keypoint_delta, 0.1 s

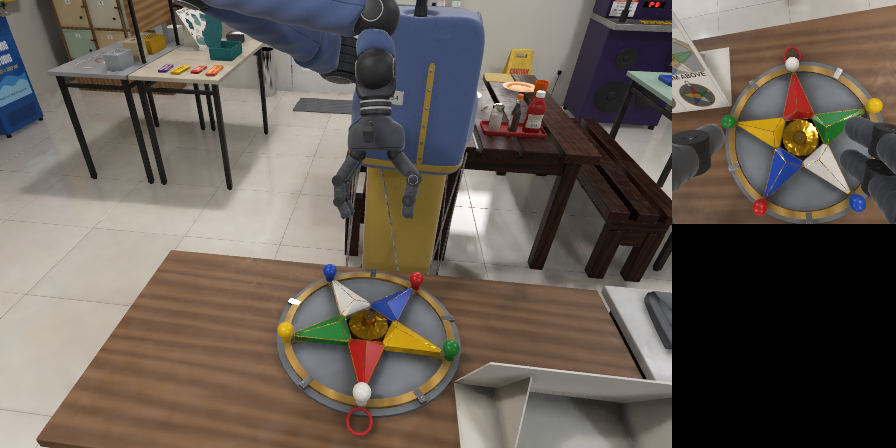R 86 467 727, 3 90 -43, -95 16 27, 99, tips 0 -62 176, 15 60 178, -15 60 178. Base. Camera 830, 1 57 82, 100 -1 0

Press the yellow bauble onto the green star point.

R501499500504500499495501501t500500500i500500500m500500500 B500500500
